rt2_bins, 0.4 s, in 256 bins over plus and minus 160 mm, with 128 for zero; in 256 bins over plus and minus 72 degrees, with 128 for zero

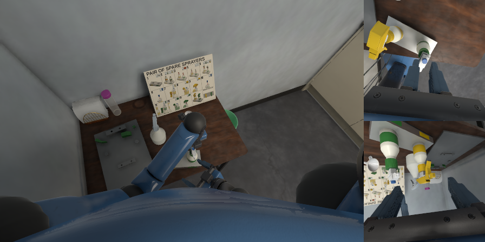R 249 -69 236, 59 58 -56, -70 71 0, 94. L 369 -83 247, 4 -3 -100, 27 -96 4, 23. Base. Camera 94 -7 990, 47 -5 -88, -10 -100 0

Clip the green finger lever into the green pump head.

0 128 128 128 128 128 128 1 149 156 149 117 128 192 192 128 128 128
